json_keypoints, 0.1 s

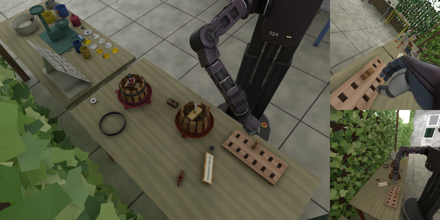R 460 8 184, 0 1 -100, 19 98 1, 17, tips 12 24 105, 20 54 105, 6 54 106, -8 34 55, -18 33 50. Base. Camera 1018 -85 1082, -47 -28 -83, -42 91 -7
{"arm": {"points": [460.4, 7.0, 304.2, 456.5, -10.0, 184.1, 463.4, 26.1, 184.4], "thumb": [12.1, 24.3, 104.7], "index": [20.1, 53.8, 105.2], "middle": [5.6, 53.6, 105.7], "ring": [-8.4, 34.2, 54.9], "little": [-18.0, 32.9, 50.1]}, "base": [0.0, 0.0, 0.000]}

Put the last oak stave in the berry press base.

{"arm": {"points": [459.2, 42.2, 280.7, 453.8, 25.7, 160.6, 463.5, 61.1, 160.9], "thumb": [12.2, 24.1, 103.8], "index": [20.2, 53.8, 104.4], "middle": [5.6, 53.5, 105.7], "ring": [-8.4, 34.2, 55.1], "little": [-17.8, 32.9, 50.4]}}
